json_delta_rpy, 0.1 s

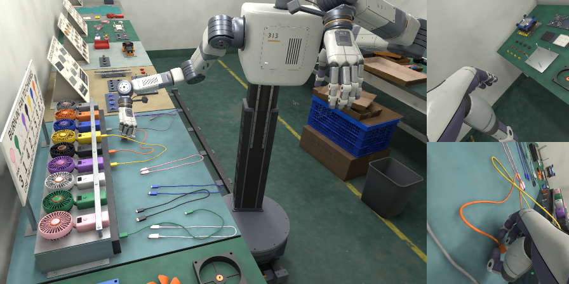R 39 -626 1, 20 -32 -93, 84 54 0, 9, tips 18 30 107, 18 64 108, 6 44 74, -10 40 66, -22 39 59. L 607 -15 498, 0 0 -100, -100 0 0, 96, tips 15 12 123, 21 -106 124, 4 -106 125, -13 -107 122, -28 -104 102. Base. Camera 1285 -321 791, -84 6 -54, 4 100 5

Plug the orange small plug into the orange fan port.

{"right": {"position": {"x": 0.0, "y": 0.2, "z": 1.1}, "grip": 0.05, "thumb": {"thumb_x": 0.4, "thumb_y": 4.5, "thumb_z": -0.1}, "index": {"index_x": 1.0, "index_y": -4.7, "index_z": 0.0}}}
